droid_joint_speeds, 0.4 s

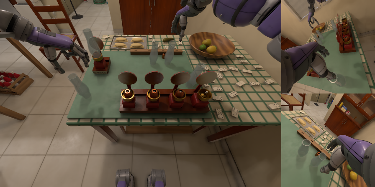R joints 123 29 -87 55 79 -59 17, 733 -191 215, -1 0 -100, 98 18 -1, 73, tips 14 3 124, 24 90 126, 6 90 126, -10 41 66. L joints 119 72 -82 103 114 -67 -34, 483 255 215, -6 -3 -100, -47 88 0, 73, tips 15 -3 124, 24 -90 125, 6 -91 125, -10 -40 66. Torso joints 374. Base. Head 0 56. Camera 175 0 481, 57 0 -82, 0 -100 0

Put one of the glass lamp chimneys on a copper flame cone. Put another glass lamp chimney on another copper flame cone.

[-0.12, -0.19, 0.01, -0.33, -0.06, 0.12, -0.03, 0.24, 0.000, 0.000, 0.000, 0.000, 0.000, 0.000, 0.000, 0.000, 0.000, 0.000, 0.000, 0.000, -0.19, 0.02, 0.03, -0.23, 0.15, -0.10, -0.78, 0.24, 0.000, 0.000, 0.000, 0.000, 0.000, 0.000, 0.000, 0.000, 0.000, 0.000, 0.000, 0.000, 0.000, 0.000, 0.000, 0.000, 0.00, 0.00]
